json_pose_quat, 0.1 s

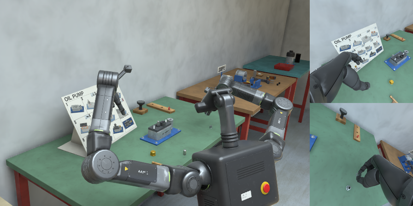R 619 -321 84, 0 0 -100, 100 -8 0, 2, tips 15 34 124, 16 57 126, 6 45 63, -10 42 56, -22 42 51. L 458 331 260, 8 -50 -87, -99 -17 1, 70, tips 15 -4 125, 24 -89 126, 6 -89 126, -10 -40 66, -22 -39 60. Base. Camera -636 844 714, 80 -51 -33, -52 -85 5
{"right": {"position": [0.619, -0.321, 0.084], "rotation": [0.002, 0.733, 0.680, 0.000], "gripper": 0.002, "thumb": [0.015, 0.034, 0.124], "index": [0.016, 0.057, 0.126], "middle": [0.006, 0.045, 0.063], "ring": [-0.010, 0.042, 0.056], "little": [-0.022, 0.042, 0.051]}, "left": {"position": [0.458, 0.331, 0.260], "rotation": [0.169, 0.739, -0.622, 0.197], "gripper": 0.070, "thumb": [0.015, -0.004, 0.125], "index": [0.024, -0.089, 0.126], "middle": [0.006, -0.089, 0.126], "ring": [-0.010, -0.040, 0.066], "little": [-0.022, -0.039, 0.060]}, "base": [0.000, 0.000, 0.000]}

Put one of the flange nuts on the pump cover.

{"right": {"position": [0.621, -0.292, 0.090], "rotation": [-0.003, 0.673, 0.739, 0.003], "gripper": 0.000, "thumb": [0.017, 0.047, 0.120], "index": [0.018, 0.045, 0.121], "ring": [-0.011, 0.042, 0.056], "little": [-0.021, 0.041, 0.051]}, "left": {"position": [0.458, 0.330, 0.260], "ring": [-0.010, -0.041, 0.066], "little": [-0.021, -0.039, 0.059]}}
